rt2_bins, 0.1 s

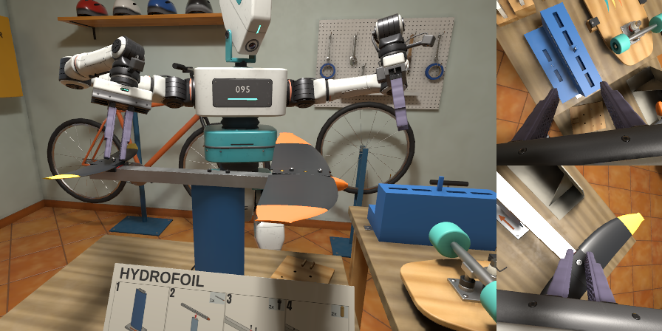R 489 -326 419, 43 -9 -90, 35 -90 26, 21. L 457 392 481, 34 7 -94, 79 -56 25, 72. Base. Camera 1200 -92 588, -96 10 -27, 11 99 1

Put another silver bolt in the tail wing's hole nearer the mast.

0 128 129 128 117 140 160 214 128 128 128 128 128 128 113 128 128 128
